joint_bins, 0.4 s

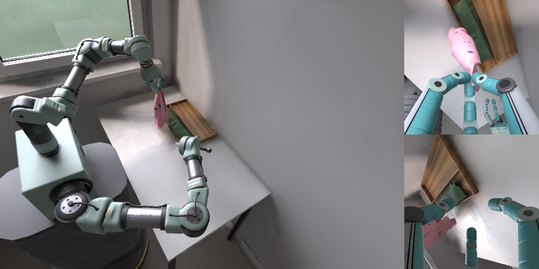R joints 92 38 -86 108 -114 66 33, 553 -45 933, 34 53 -78, -83 -21 -51, 58, tips 0 -37 147, 32 18 146, -32 18 147. L joints 125 43 -95 96 -114 119 19, 512 235 1106, 26 -2 -96, 96 9 26, 2, tips 0 7 146, 8 -6 147, -6 -7 146. Torso joints 255. Base. Camera 164 -623 1788, 42 53 -73, 85 -52 11

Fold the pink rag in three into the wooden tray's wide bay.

99 148 149 148 139 78 108 104 128 128 128 128 128 128 128 128 128 136 101 137 114 124 137 175 3 128 128 128 128 128 128 128 128 128 128 128 128 128
